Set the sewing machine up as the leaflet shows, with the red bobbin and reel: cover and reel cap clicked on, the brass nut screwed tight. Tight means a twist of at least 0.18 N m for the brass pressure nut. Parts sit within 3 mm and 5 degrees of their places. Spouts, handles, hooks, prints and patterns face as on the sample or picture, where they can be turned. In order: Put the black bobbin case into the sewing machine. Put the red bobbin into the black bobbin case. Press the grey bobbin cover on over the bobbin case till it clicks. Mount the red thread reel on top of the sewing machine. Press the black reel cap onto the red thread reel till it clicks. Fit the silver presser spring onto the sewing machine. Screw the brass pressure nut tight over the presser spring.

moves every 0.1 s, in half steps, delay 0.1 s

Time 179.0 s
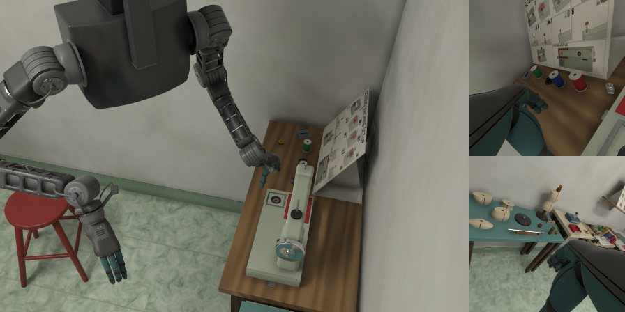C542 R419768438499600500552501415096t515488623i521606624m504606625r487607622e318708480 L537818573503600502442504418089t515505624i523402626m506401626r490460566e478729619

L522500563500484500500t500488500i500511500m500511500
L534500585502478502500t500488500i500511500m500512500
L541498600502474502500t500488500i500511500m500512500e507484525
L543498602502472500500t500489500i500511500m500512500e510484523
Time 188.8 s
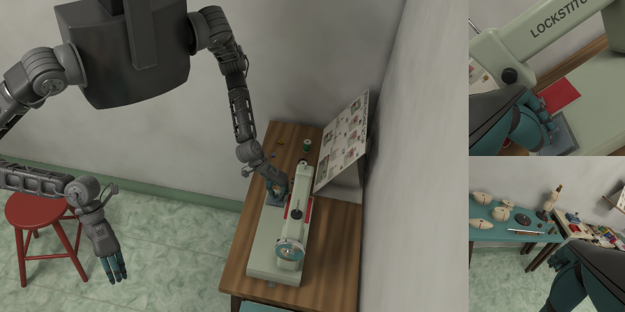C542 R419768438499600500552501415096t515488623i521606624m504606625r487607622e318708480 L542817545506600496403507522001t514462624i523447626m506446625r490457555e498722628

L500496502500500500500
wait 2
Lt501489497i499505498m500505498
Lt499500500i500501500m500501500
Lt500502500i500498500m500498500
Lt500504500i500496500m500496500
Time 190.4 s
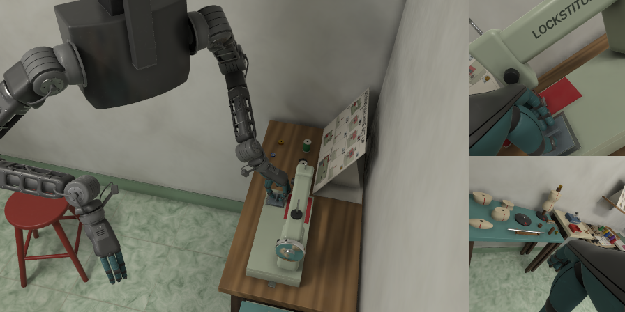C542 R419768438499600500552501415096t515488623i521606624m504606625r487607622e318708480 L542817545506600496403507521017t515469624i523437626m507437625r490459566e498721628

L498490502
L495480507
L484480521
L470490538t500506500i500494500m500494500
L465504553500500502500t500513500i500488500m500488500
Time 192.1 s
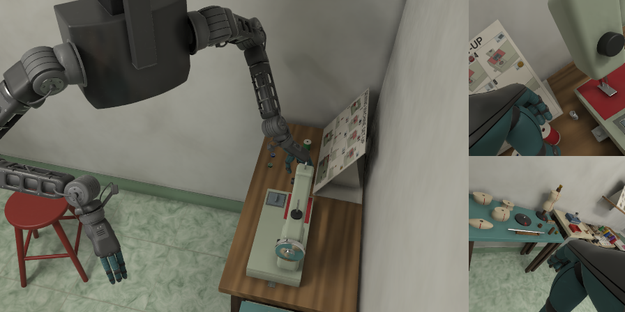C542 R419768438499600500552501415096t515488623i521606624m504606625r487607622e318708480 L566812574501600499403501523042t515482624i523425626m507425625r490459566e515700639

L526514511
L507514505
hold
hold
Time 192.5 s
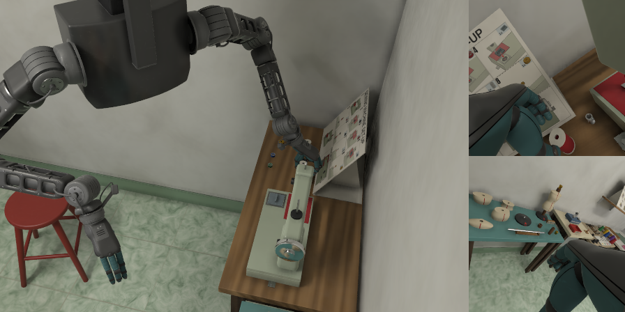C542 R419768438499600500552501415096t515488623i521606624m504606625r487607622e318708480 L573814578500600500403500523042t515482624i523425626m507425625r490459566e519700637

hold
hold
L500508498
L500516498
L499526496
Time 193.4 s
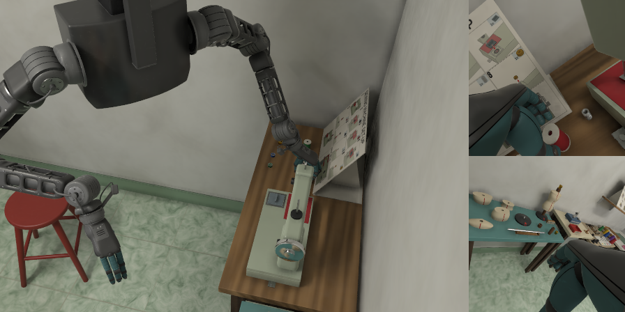C542 R419768438499600500552501415096t515488623i521606624m504606625r487607622e318708480 L573821577500600500403500523042t515482624i523425626m507425625r490459566e517705635

L500508500t500494500i500506500m500505500
Lt500495500i500506500m500505500
Lt500496500i500506500m500505500
Lt500501500i500501500m500505500
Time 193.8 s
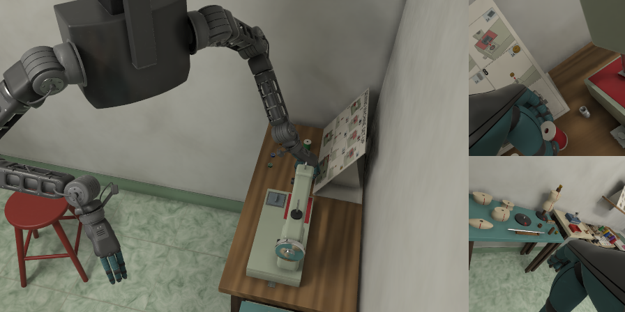C542 R419768438499600500552501415096t515488623i521606624m504606625r487607622e318708480 L573822577500600500403500523028t515475625i523433626m507431625r490459566e516707634

Lt500496499i500503499m500501499
Lt501488497i500505498m500503498r500500498
Lt501485496i499506498m500504498r500500497
Lt501487497r500500497
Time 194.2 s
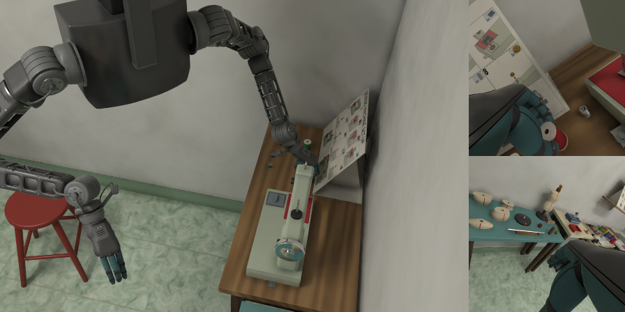C542 R419768438499600500552501415096t515488623i521606624m504606625r487607622e318708480 L573822577500600500403500523026t515475624i524435625m507433625r490459566e516707634

Li499507498m499505498r500500497
Lt501487497m499506498r500500497
L502494500r500500497
L502480498r500500497
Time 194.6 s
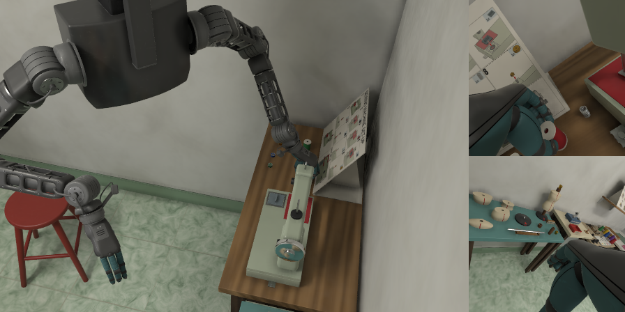C542 R419768438499600500552501415096t515488623i521606624m504606625r487607622e318708480 L573822577500600500403500523025t515474624i524435625m506433625r490459561e516707634

L504458491t502486496i499508498r500499497
L511432480r500499497e537446516
L516410467
L521396458t502486497m500506498r500499499
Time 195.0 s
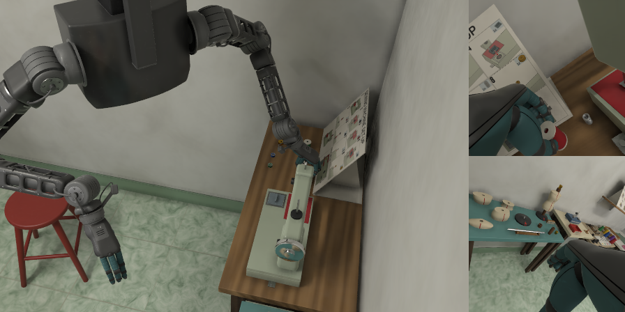C542 R419768438499600500552501415096t515488623i521606624m504606625r487607622e318708480 L573815575500600500403500522024t515473624i524435625m506433625r490459557e519701636

L518392454t502484496i498509498m500507498
L516392452r499499499e522448510
L515392450i498510497e493478516
L513394449e471504519
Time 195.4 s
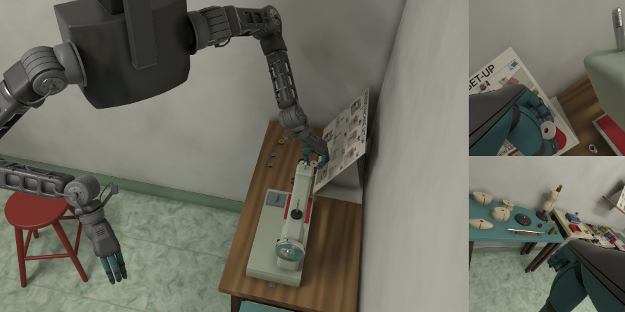C542 R419768438499600500552501415096t515488623i521606624m504606625r487607622e318708480 L577794566500600500403500523024t515473624i524435626m506434625r490457556e527688638

L510396445e467526510
L505398440e469542499
L496404432e477554488
L484412424498500500500e506540475
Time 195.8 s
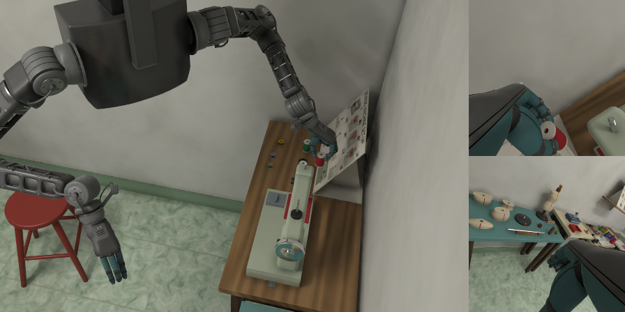C542 R419768438499600500552501415096t515488623i521606624m504606625r487607622e318708480 L579773556500600500403500523024t515473624i523435625m506434625r489457556e522692640

L476426423e533520468
L473444430e545504467
L468462437e545504465
L467472439e544504464
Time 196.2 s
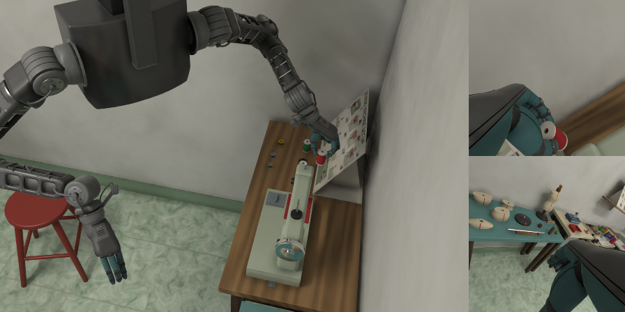C542 R419768438499600500552501415096t515488623i521606624m504606625r487607622e318708480 L575758541500600499403500523024t515473624i523435625m506434625r489457556e526697634

L463474431e552504452
L457470420
L455468411
L455470411t501483495e533550415
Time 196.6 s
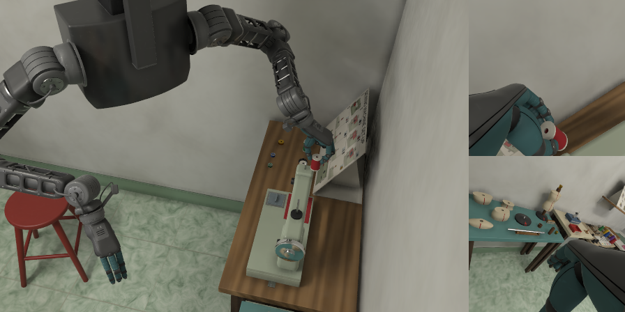C542 R419768438499600500552501415096t515488623i521606624m504606625r487607622e318708480 L568752527500600500403500522024t515473624i523435625m506434625r489457556e536698624

L459472410e514568408
L456474402498502500500e503576394
L459472396e501568382
L461476399e497558383
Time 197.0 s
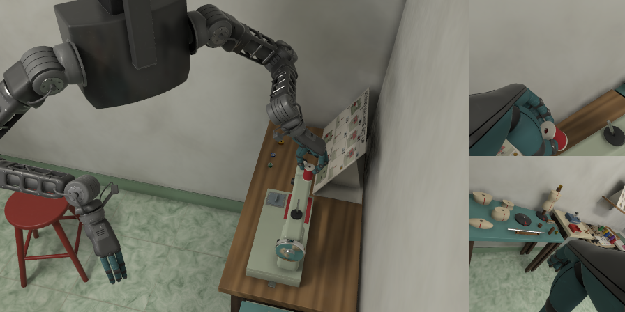C542 R419768438499600500552501415096t515488623i521606624m504606625r487607622e318708480 L559746509500600499403501523024t515473624i523435625m506434625r489457556e541710606

L466480413e494540397
L475492441
L486502468
L494506489
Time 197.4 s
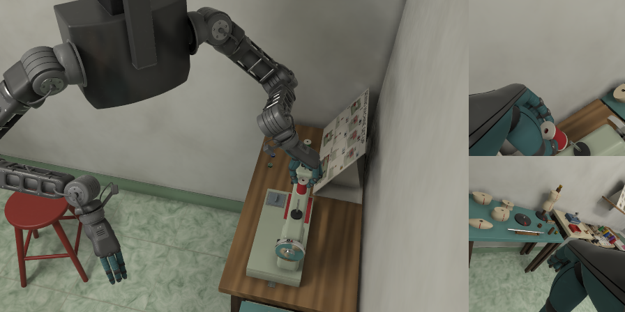C542 R419768438499600500552501415096t515488623i521606624m504606625r487607622e318708480 L552742492501600499403501523024t515473624i523435625m506434625r489457556e540719586

hold
hold
L502500500
hold
L502504498
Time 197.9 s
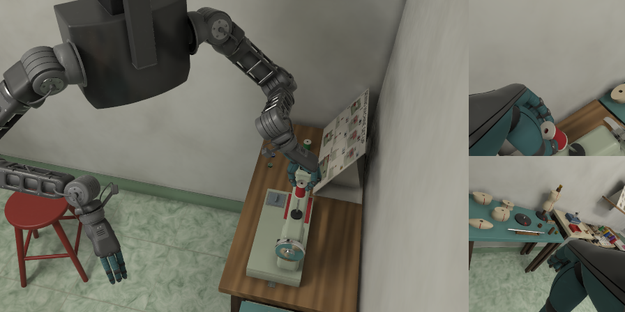C542 R419768438499600500552501415096t515488623i521606624m504606625r487607622e318708480 L552743490501600499403501523024t515473624i523435625m506434625r489457556e539719584

L500512498500500498500
L500518498
L500522498
L500522498
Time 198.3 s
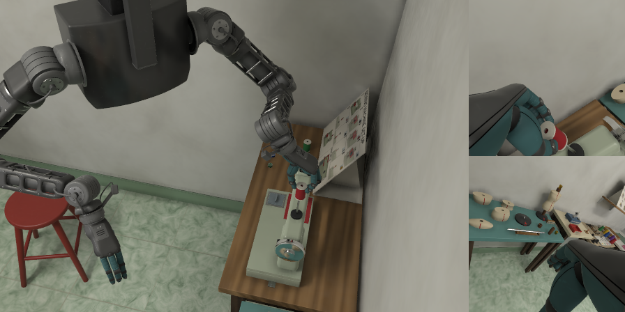C542 R419768438499600500552501415096t515488623i521606624m504606625r487607622e318708480 L552746490501600499403502523024t515473624i523435625m506434625r489457556e539720584

L500522500
L500526500
L500534500
L500546500
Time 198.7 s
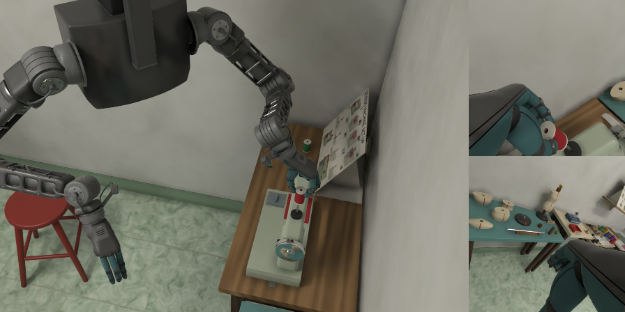C542 R419768438499600500552501415096t515488623i521606624m504606625r487607622e318708480 L552751490501600499403502523024t515473624i523435625m506434625r489457556e538721585

L500554500
L500556500
L500546500
L502532500e498502502
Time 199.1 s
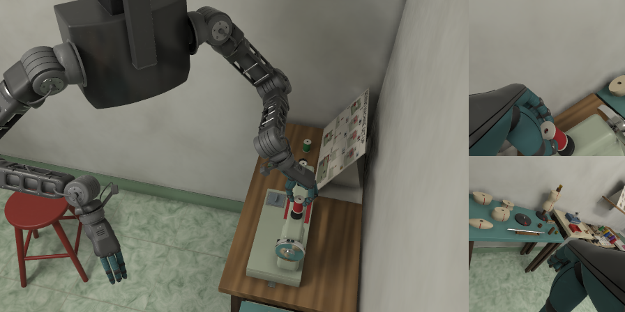C542 R419768438499600500552501415096t515488623i521606624m504606625r487607622e318708480 L551761490501600499403502523024t515473624i523435625m506434625r489457556e535723587

L502520500e502498502
L502510500
hold
hold
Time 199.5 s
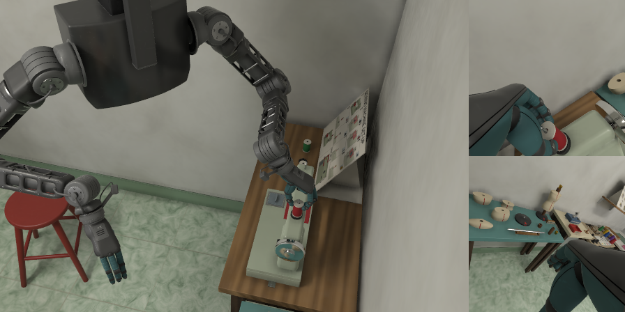C542 R419768438499600500552501415096t515488623i521606624m504606625r487607622e318708480 L552765490501600499403502523024t515474624i523435625m506434625r489457556e535723587

Lt501487497i499507498m500505498
Lt500496499i500502499m500502499
Lt500501500i500499500m500499500
L500502500t500503500i500497500m500497500
Lt500504500i500495500m500495500
Lt500507500i500491500m500492500r500502504
Lt501505500i500493500m500494500r501501505
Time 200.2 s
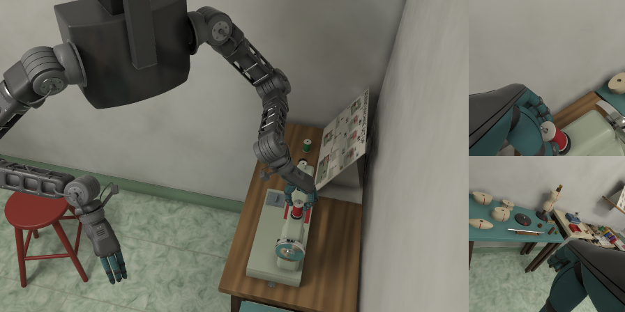C542 R419768438499600500552501415096t515488623i521606624m504606625r487607622e318708480 L552765490501600499403502523033t514478624i524431625m506430625r489457556e535723587

Lt501502500r501501505
Lr500501506
Lr500501505
hold
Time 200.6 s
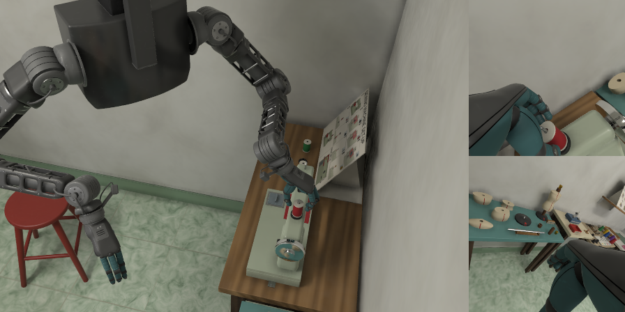C542 R419768438499600500552501415096t515488623i521606624m504606625r487607622e318708480 L552765490501600499403502523041t515481624i524425625m506425625r490460563e535723587

Lr500500502
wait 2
L501490506
L502478512
L508468531
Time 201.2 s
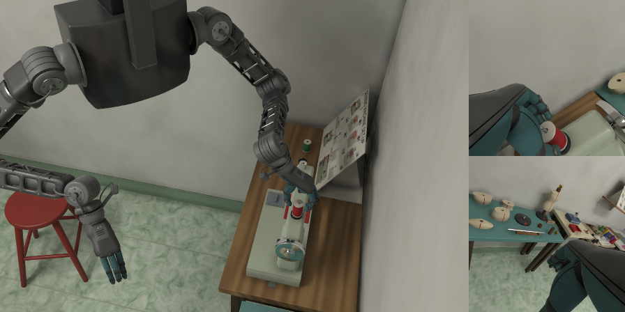C542 R419768438499600500552501415096t515488623i521606624m504606625r487607622e318708480 L552764490501600499403502523041t515481624i524425625m506425625r490460566e535723587

L512466545500498500500
L512472545
L508482531
L503492516
